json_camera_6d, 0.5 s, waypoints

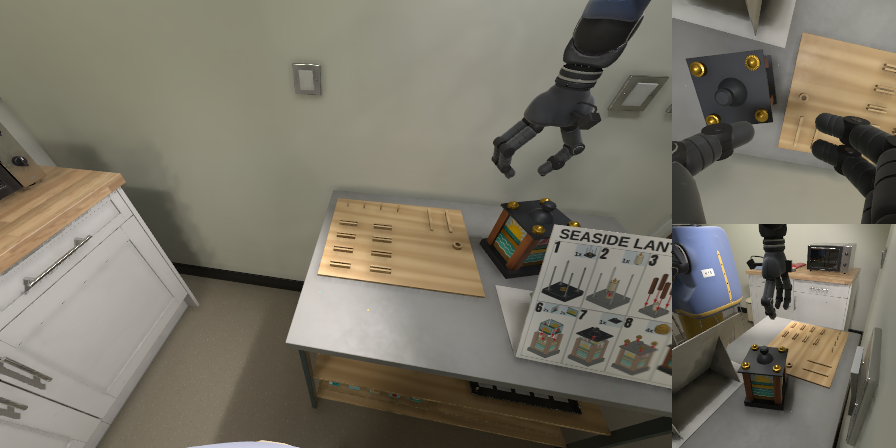R 434 -125 601, 0 73 69, -100 -2 2, 60, tips 0 -42 168, 15 41 169, -15 41 169. Base. Camera 612, 0 -74 -68
{"arm": {"position": [0.434, -0.125, 0.601], "rotation": [-0.032, 0.686, -0.727, -0.999, -0.020, 0.025], "gripper": 0.060, "thumb": [0.000, -0.042, 0.168], "index": [0.015, 0.041, 0.169], "middle": [-0.015, 0.041, 0.169]}, "base": [0.000, 0.000, 0.000]}

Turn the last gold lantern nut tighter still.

{"arm": {"position": [0.412, -0.134, 0.574], "rotation": [-0.032, 0.680, -0.732, -0.999, -0.023, 0.023], "gripper": 0.060, "thumb": [0.000, -0.042, 0.167], "index": [0.015, 0.041, 0.169], "middle": [-0.015, 0.041, 0.169]}, "base": [0.000, 0.000, 0.000]}
